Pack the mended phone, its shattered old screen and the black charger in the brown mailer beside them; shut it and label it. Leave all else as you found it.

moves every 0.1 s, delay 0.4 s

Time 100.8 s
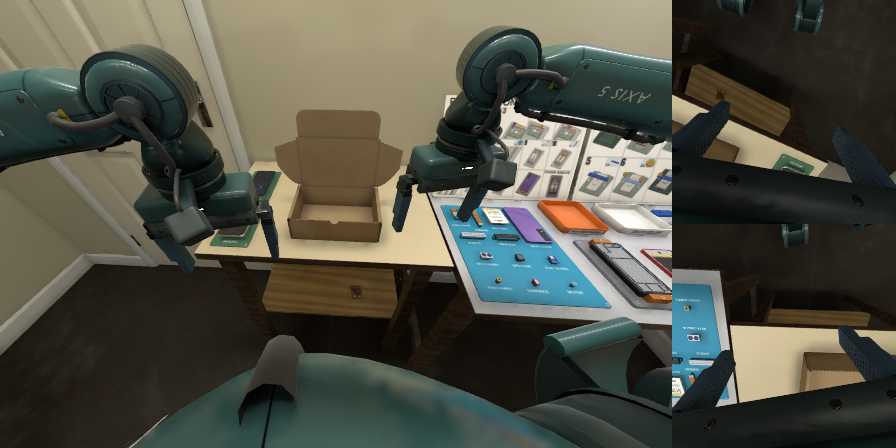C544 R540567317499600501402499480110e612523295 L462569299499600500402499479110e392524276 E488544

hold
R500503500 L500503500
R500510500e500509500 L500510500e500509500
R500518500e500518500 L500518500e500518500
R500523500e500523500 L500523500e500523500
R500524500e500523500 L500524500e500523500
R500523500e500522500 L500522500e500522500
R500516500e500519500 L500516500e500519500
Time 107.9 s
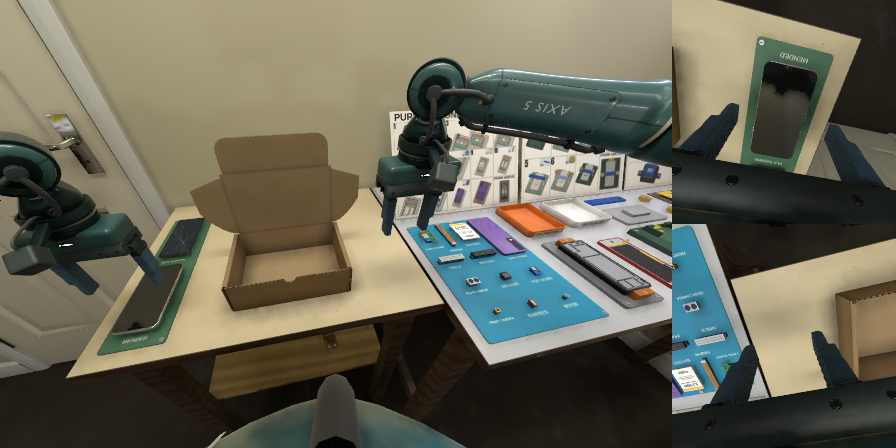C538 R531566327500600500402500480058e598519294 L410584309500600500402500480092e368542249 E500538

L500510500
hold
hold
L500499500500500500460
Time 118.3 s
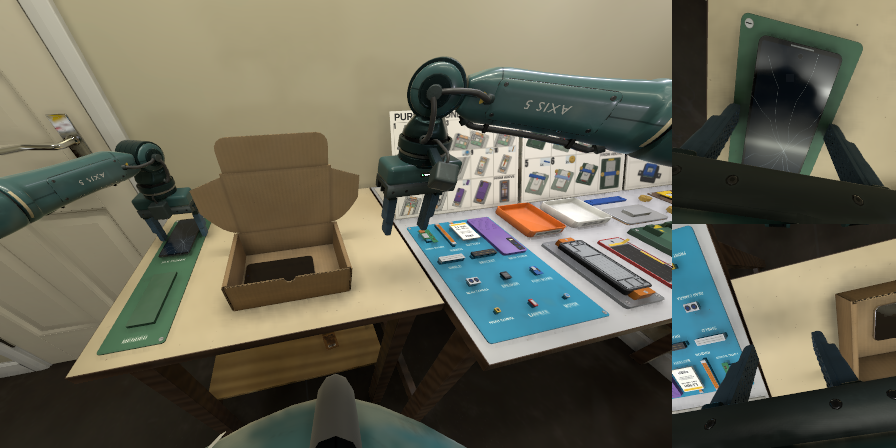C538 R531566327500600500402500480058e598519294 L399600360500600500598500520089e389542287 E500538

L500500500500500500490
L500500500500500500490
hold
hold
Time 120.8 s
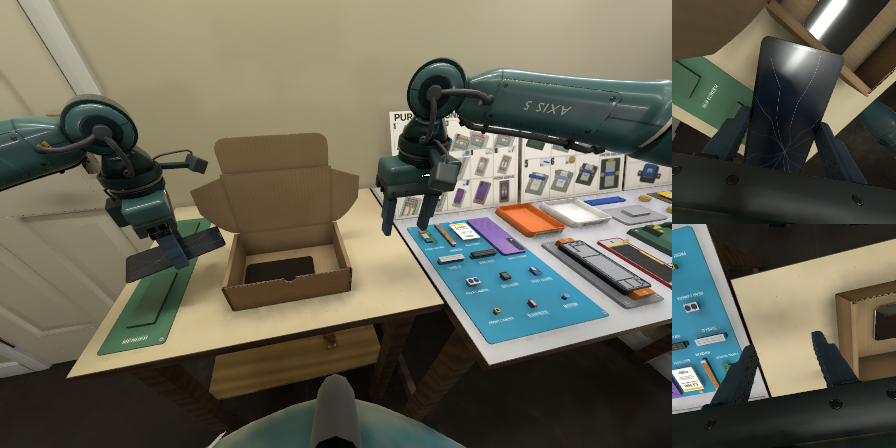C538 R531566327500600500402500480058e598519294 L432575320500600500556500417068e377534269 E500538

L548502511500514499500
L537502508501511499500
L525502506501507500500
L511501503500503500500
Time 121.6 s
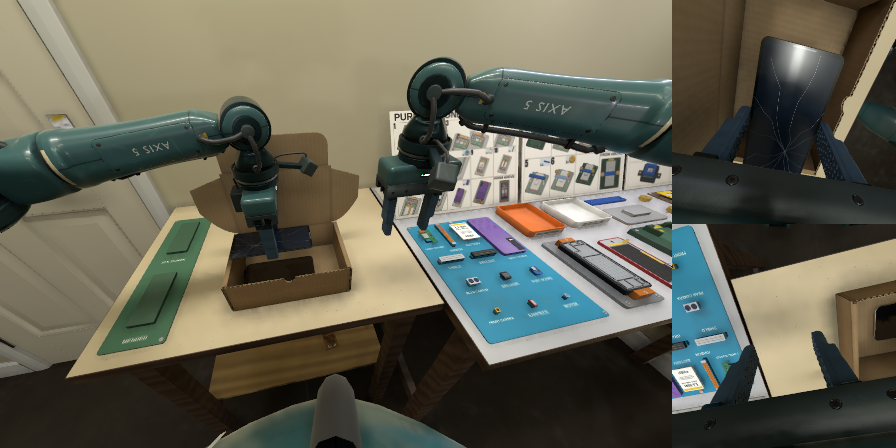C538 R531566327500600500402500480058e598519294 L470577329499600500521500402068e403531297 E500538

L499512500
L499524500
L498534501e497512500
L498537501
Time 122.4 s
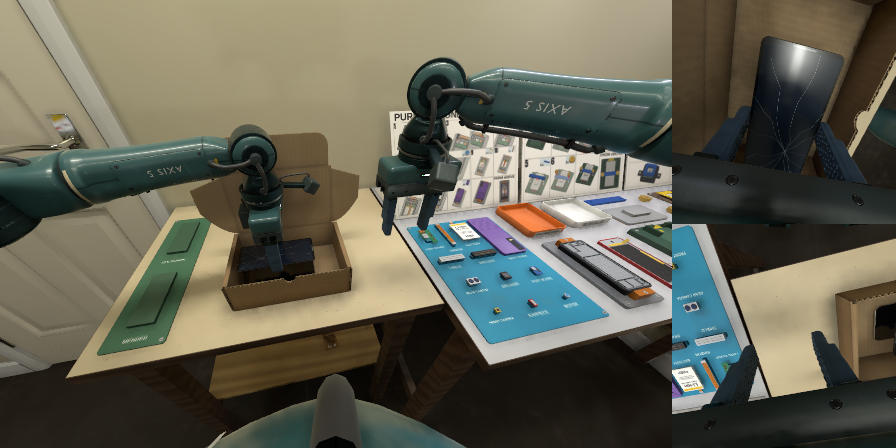C538 R531566327500600500402500480058e598519294 L469588330500600500521500402068e403535297 E500538

L499507499
hold
hold
hold
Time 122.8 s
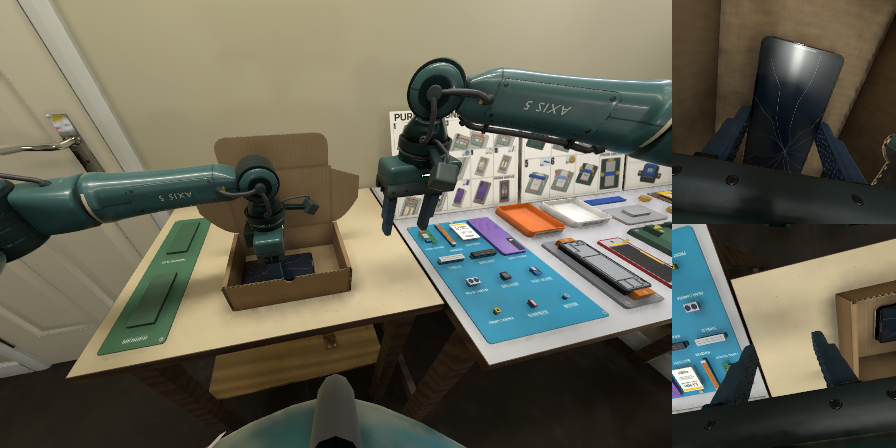C538 R531566327500600500402500480058e598519294 L468598330500600500521500402068e402540297 E500538

hold
L500487500
L500472500
L502457500
L501449498
L494450496500501501500
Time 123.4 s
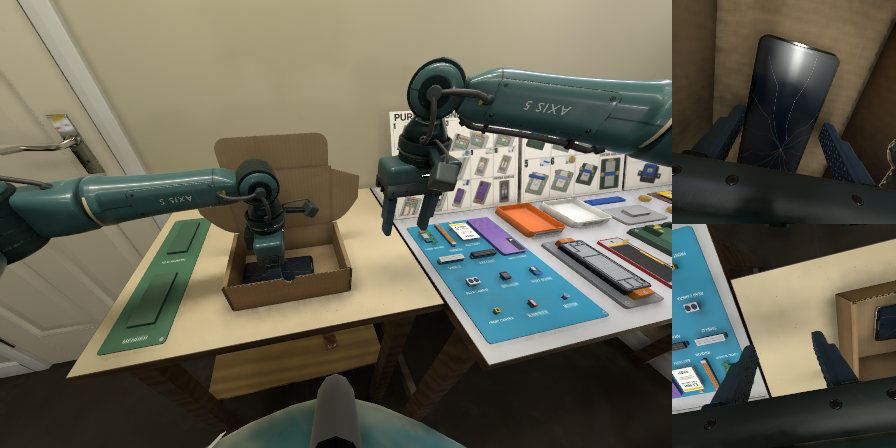C538 R531566327500600500402500480058e598519294 L468599330500600500521500402079e402541297 E500538

L485453494501502501479
L475457492501503501500
L468458492501504501500e480482480
L463459496502504502500e480479477
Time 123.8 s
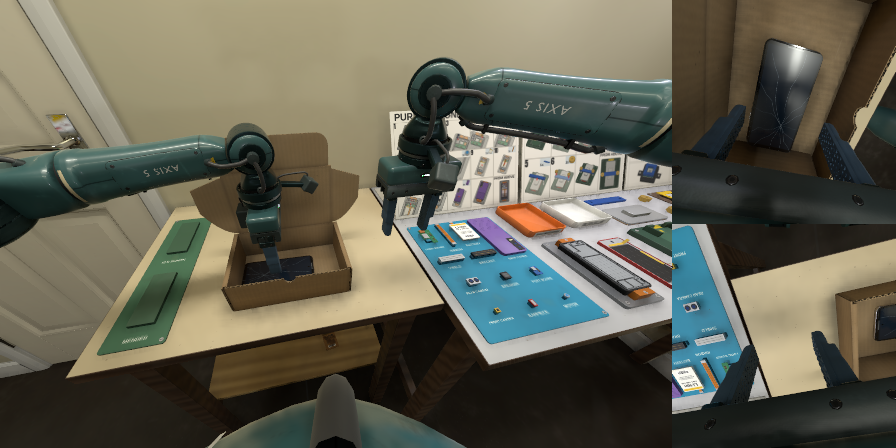C538 R531566327500600500402500480058e598519294 L469583329500600500521500402079e402533297 E500538

L461462501502505503500e483477476
L459466511502507503500e488477478
L459471521503508503500e493479482
L462481532503509503500e499486491
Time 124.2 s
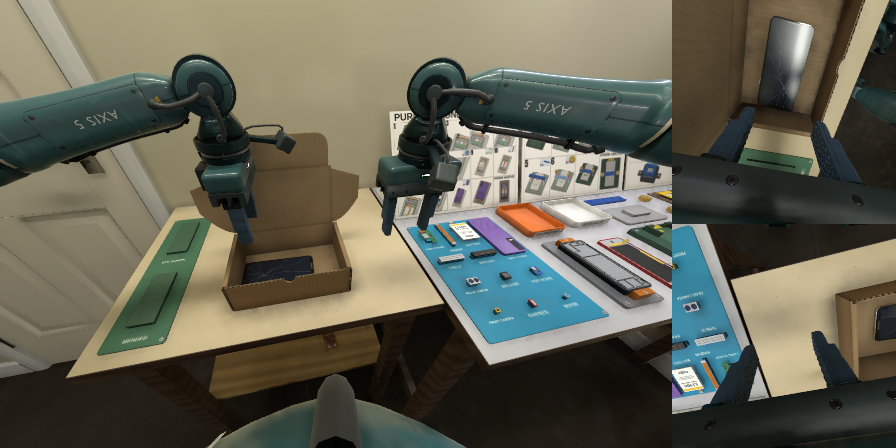C538 R531566327500600500402500480058e598519294 L459563326499600502516502401058e396525290 E500538

L465492541504510504500e504495502
L472505547504510503500e507503510
L479515549504509502500e510507514
L484523549504508502500
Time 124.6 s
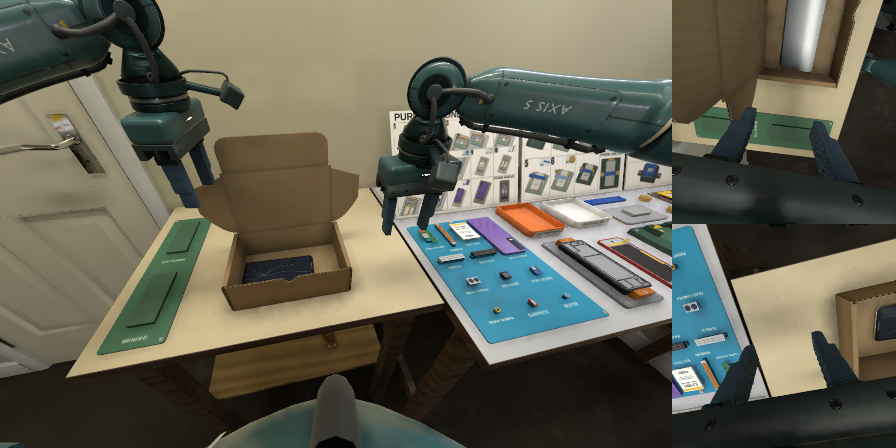C538 R531566327500600500402500480058e598519294 L442548330496600506507506400058e390516281 E500538

L488529549505508502500
L492534547504507501500
L495537543504507500500
L497541540504506500500
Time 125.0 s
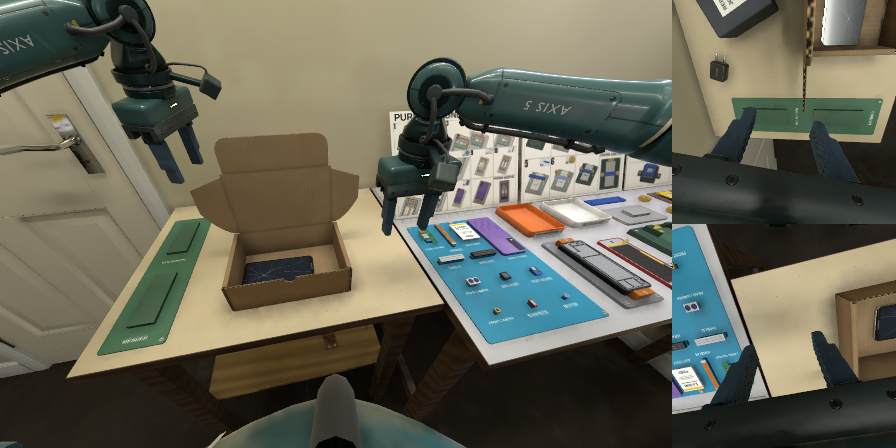C538 R531566327500600500402500480058e598519294 L429548349494599511492511401058e393516284 E500538

L498544537503504500500
L500545534503503500500
L501542528503503499500
L501534520
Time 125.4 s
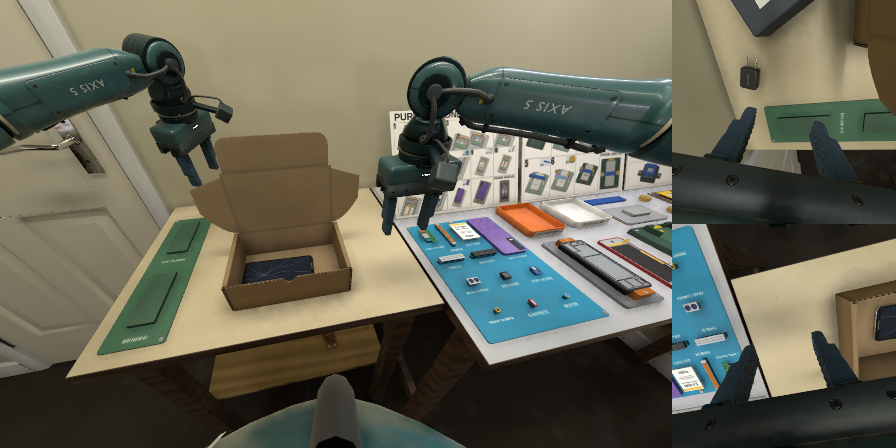C538 R531566327500600500402500480058e598519294 L425561368494598517481515403058e400522292 E500538

L502524513501501500500
L502513506501501500500
hold
hold
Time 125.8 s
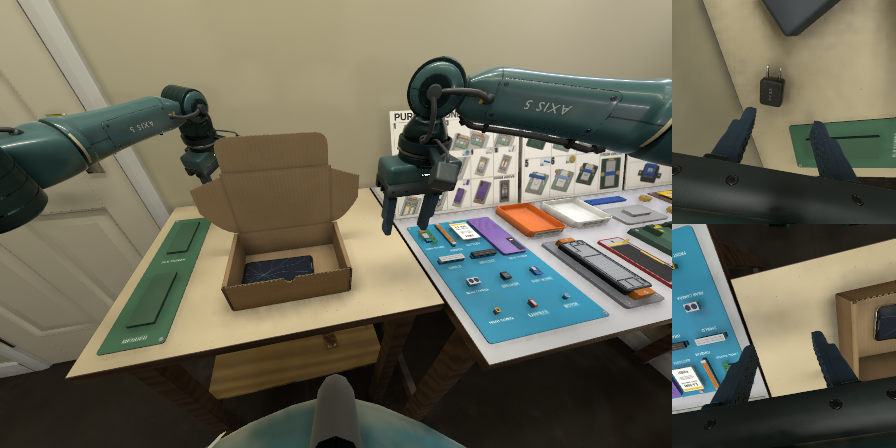C538 R531566327500600500402500480058e598519294 L424579382496598520476519405058e407531299 E500538

hold
L500510505501497497500
L500520509503494495500
L500526510503493494500
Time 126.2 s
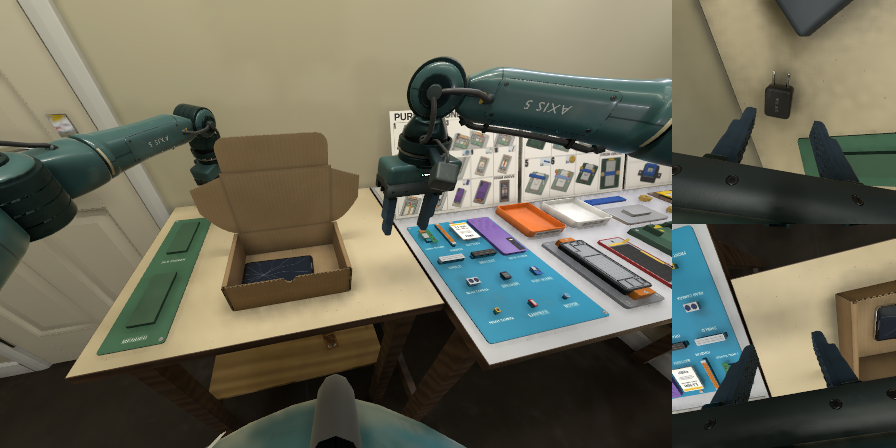C538 R531566327500600500402500480058e598519294 L424585386496598521475520405058e410535301 E500538

L500525510503494494500
L500523508503496496500
L500518505502498498500
L500510502
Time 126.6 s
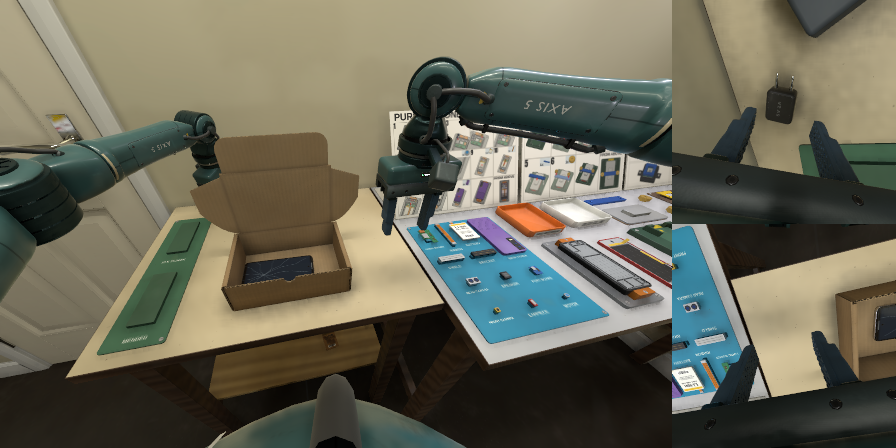C538 R531566327500600500402500480058e598519294 L424590387499597523480523405058e410537301 E500538

L500504501
hold
L500504501500500500460
L500504501501500500460
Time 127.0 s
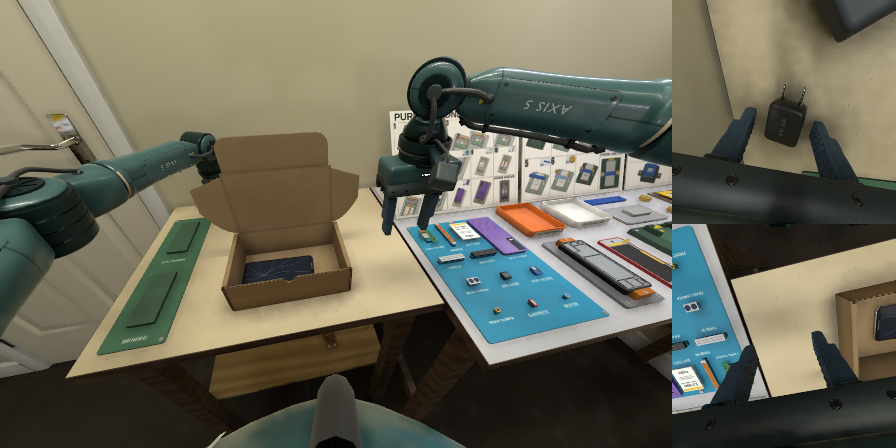C538 R531566327500600500402500480058e598519294 L424599391503596527488527405058e411543302 E500538

L500504501501500500460
hold
hold
L500503502501500500460
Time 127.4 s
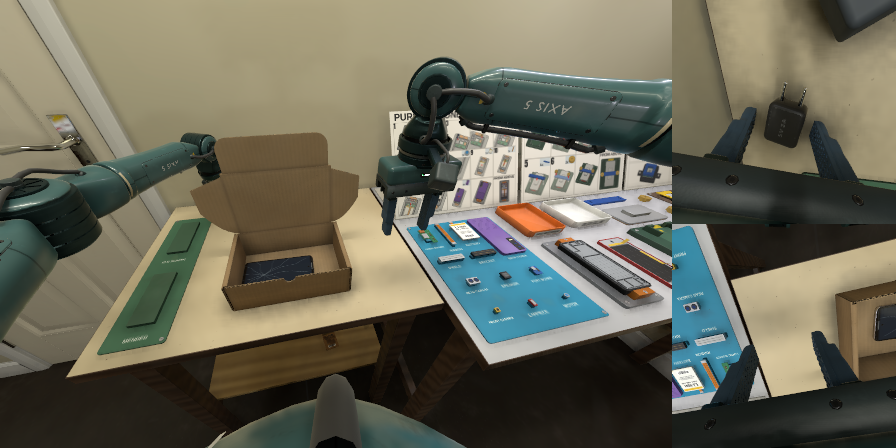C538 R531566327500600500402500480058e598519294 L424599391503596527488527404058e412543303 E500538

L500502501501500500460
hold
hold
hold
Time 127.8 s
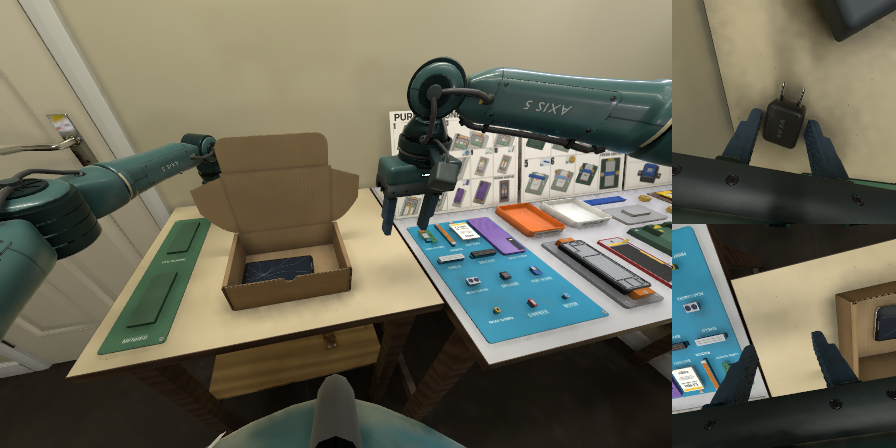C538 R531566327500600500402500480058e598519294 L424599391503596527488527404041e411543302 E500538

L500489496500501500500
L500475491500502499500
L499460485500503499500
L499454480500505499500
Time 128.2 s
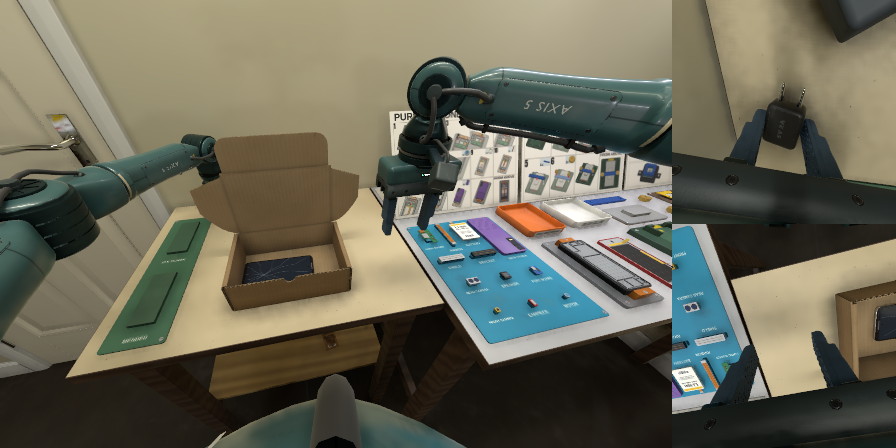C538 R531566327500600500402500480058e598519294 L424599391503596527488528405038e411543302 E500538

L499452476501507499500
L499453473500509499500
L499454471500510499500
L500455469500511500500
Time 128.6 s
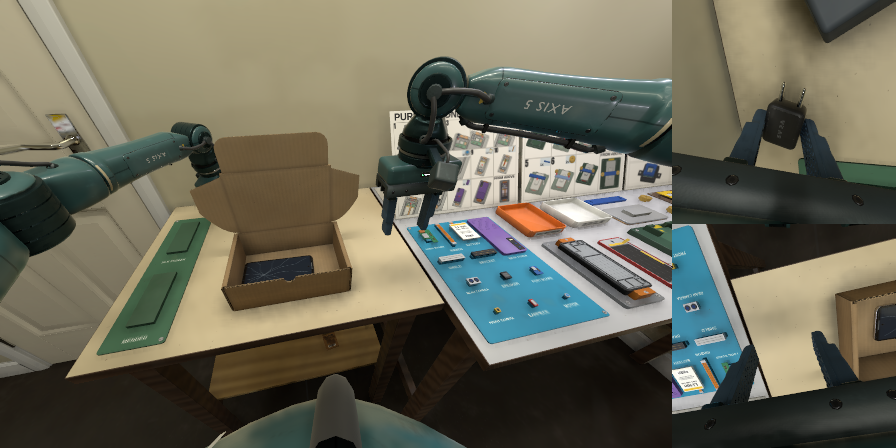C538 R531566327500600500402500480058e598519294 L424590387505596528486528405038e406538299 E500538

L502457466499513500500
L504459463499514500500
L507462460499516501500
L510466458498517502500
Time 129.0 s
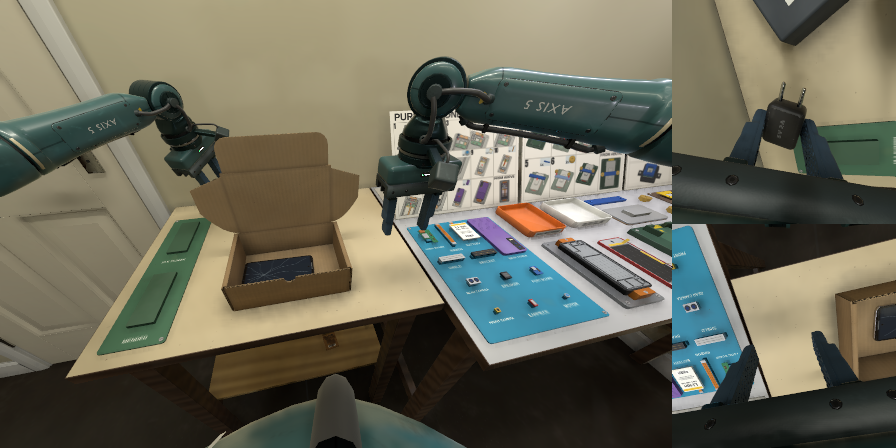C538 R531566327500600500402500480058e598519294 L423570376509595528474530408037e395530291 E500538

L516473456497519503500
L522479455497521504500e494490488
L530488457497522505500e498490493
L536497460496522505500
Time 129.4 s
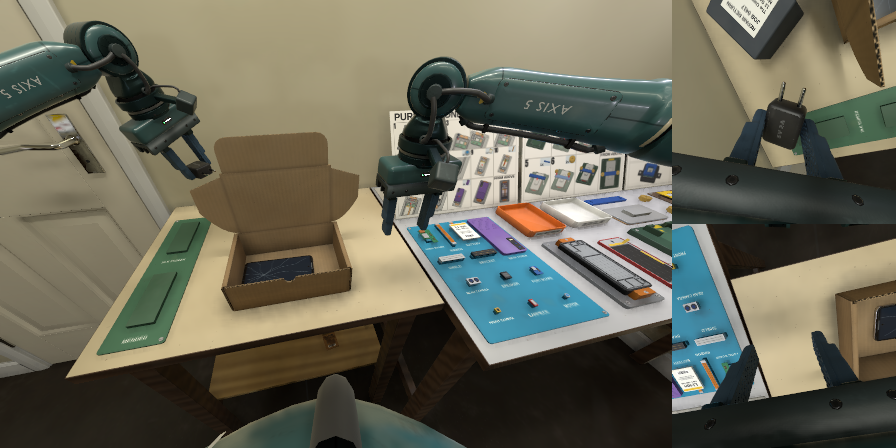C538 R531566327500600500402500480058e598519294 L425553360514596526456529415037e388525283 E500538

L541508468495521506500
L545516475495519506500
L547521483496517505500
L547524489497515504500
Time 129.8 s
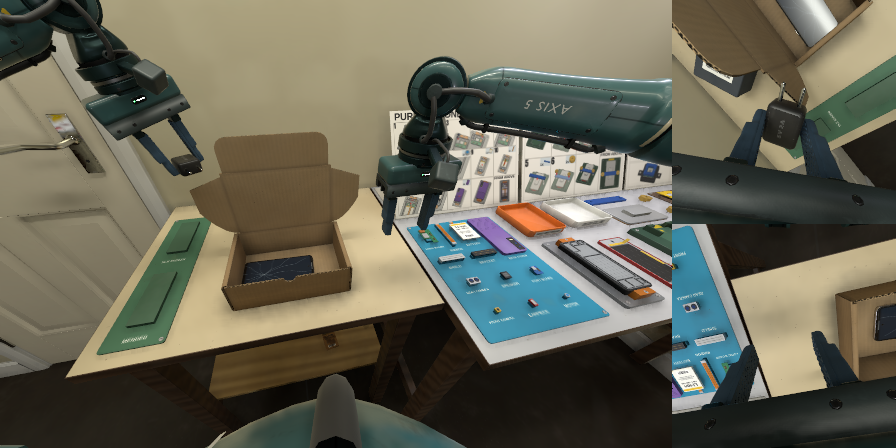C538 R531566327500600500402500480058e598519294 L434544342515597519432524431037e385521278 E500538

L546527495497513504500
L545529498497512503500e531501525
L544529502498511503500e533503524
L543529505499510502500e535506523
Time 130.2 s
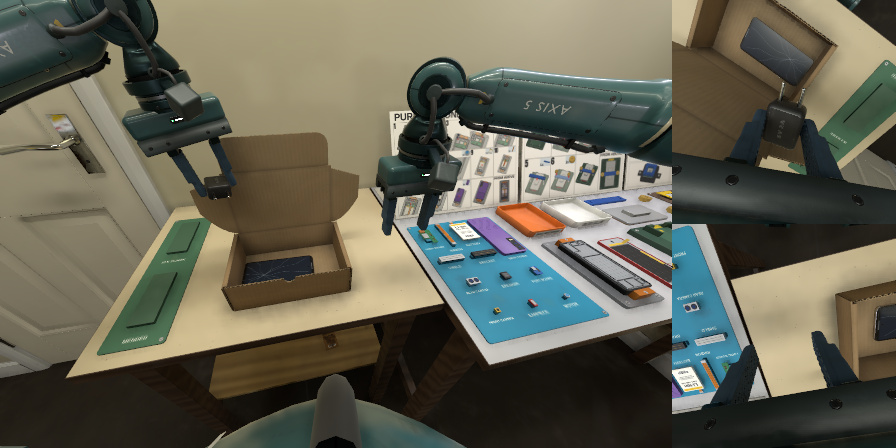C538 R531566327500600500402500480058e598519294 L453550331510599509413513452037e391520284 E500538

L541529507499508501500e535508521
L537527508499507501500
L528520507499505501500
L519514505500503500500
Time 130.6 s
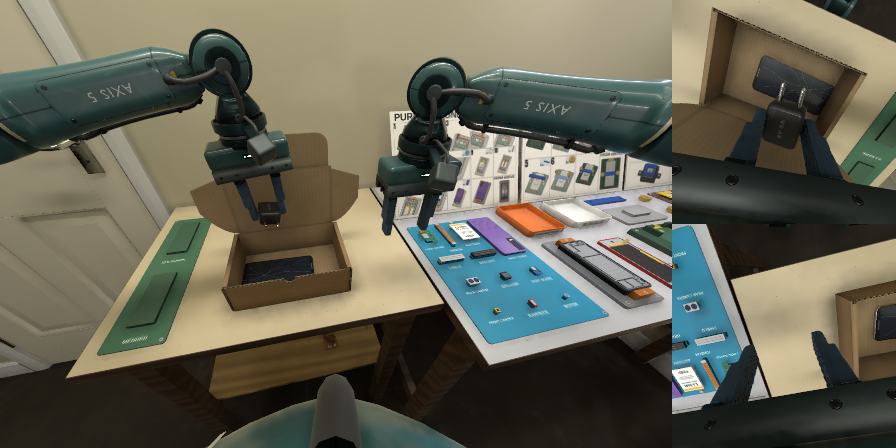C538 R531566327500600500402500480058e598519294 L472562330505600503405506468037e405521295 E500538

L509506502
hold
L500499501500500500500
hold
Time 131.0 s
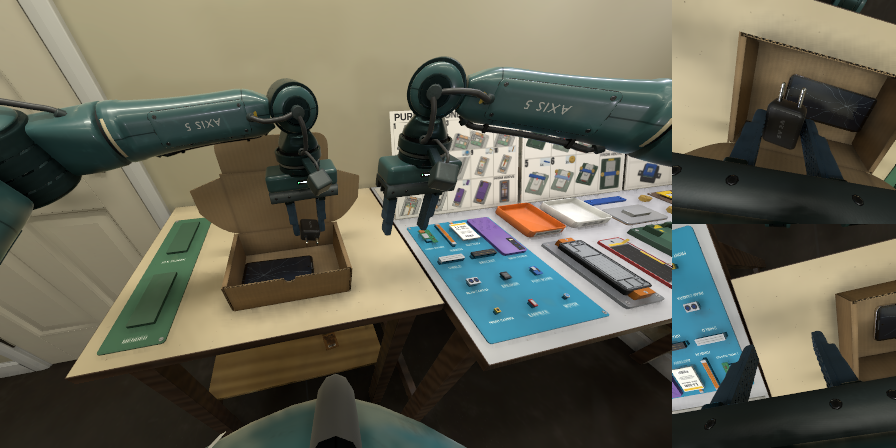C538 R531566327500600500402500480058e598519294 L488573333503600500402503478037e419524303 E500538

L500500500
L500502499
L500511500
L500521500
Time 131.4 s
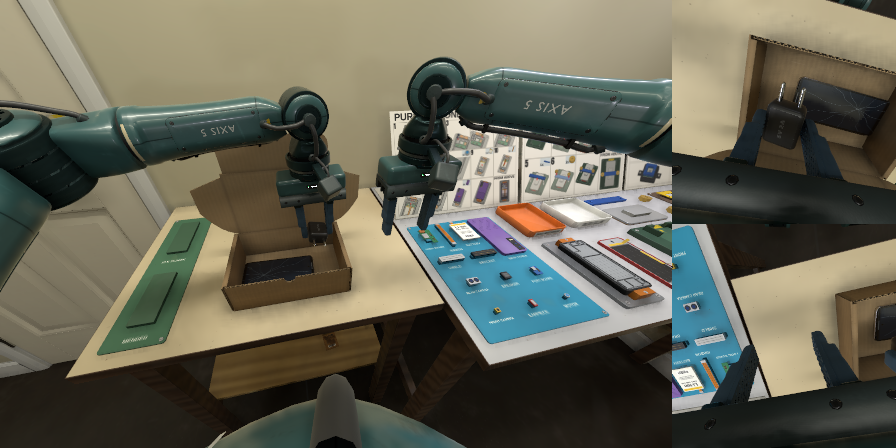C538 R531566327500600500402500480058e598519294 L490574334503600501402504479037e421525304 E500538

L500531500
L501535500
L503531500
L505524501
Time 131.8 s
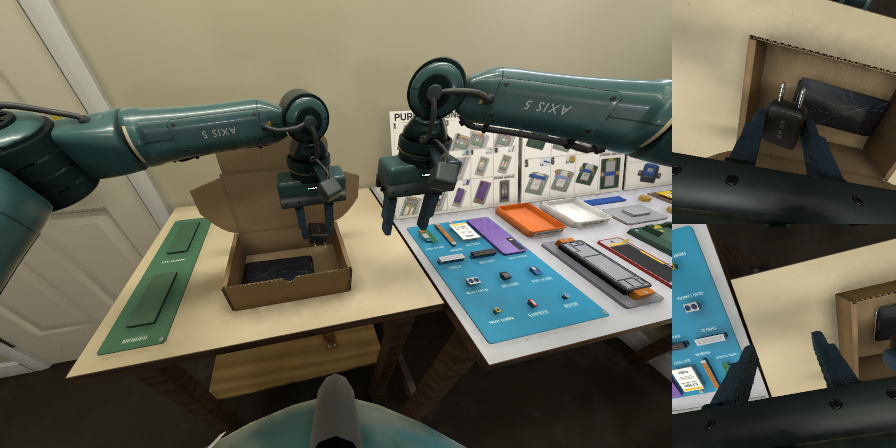C538 R531566327500600500402500480058e598519294 L490576334503600501402503480037e421526304 E500538

L505518501
L504514500
L502511500
L501510500500500500510
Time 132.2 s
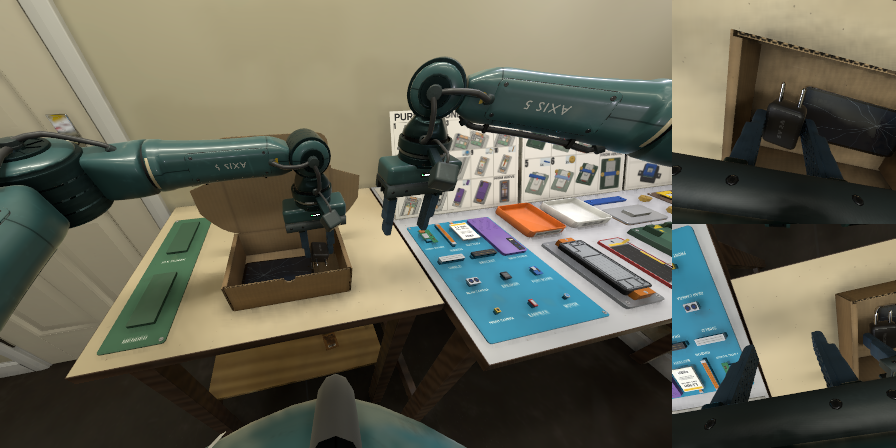C538 R531566327500600500402500480058e598519294 L491590334503600500402503479037e421533305 E500538

L499506500500500500503
L498502500
hold
hold
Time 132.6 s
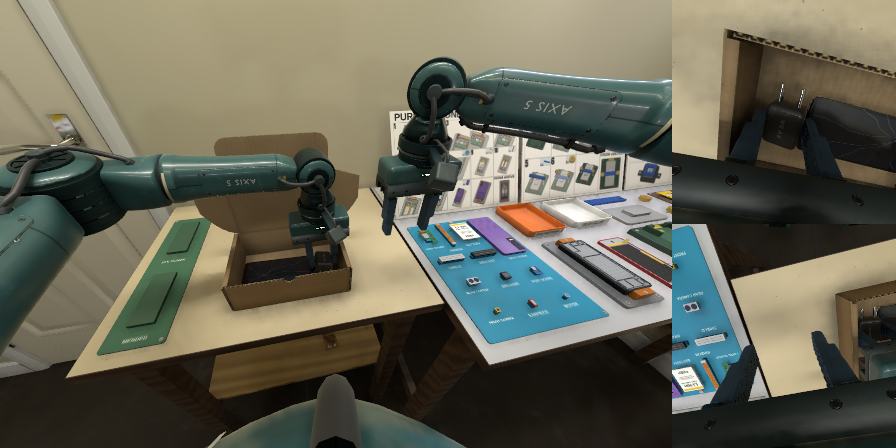C538 R531566327500600500402500480058e598519294 L492597335503600501402503479037e422536306 E500538

hold
hold
hold
hold
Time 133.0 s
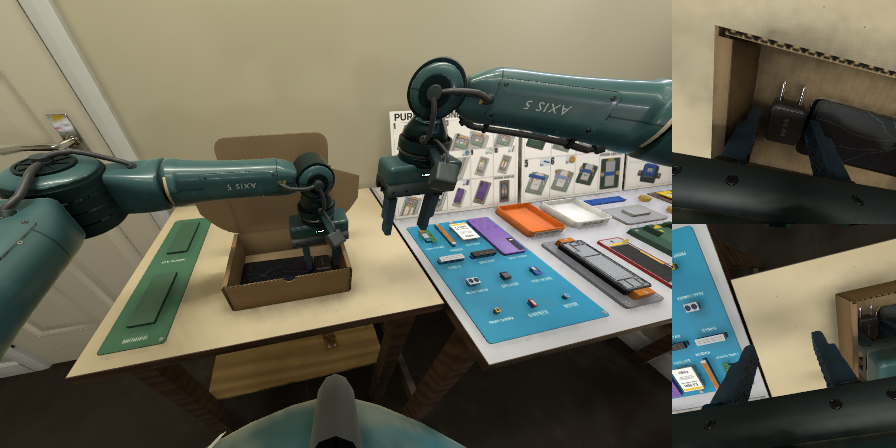C538 R531566327500600500402500480058e598519294 L492598335503600501402503479047e422537306 E500538

R498497506497508502472 L499488499
R495494512495517504500 L499473499
R493492516492523505500 L499460499
R491490519491528506500 L497454498500499500500e497475495
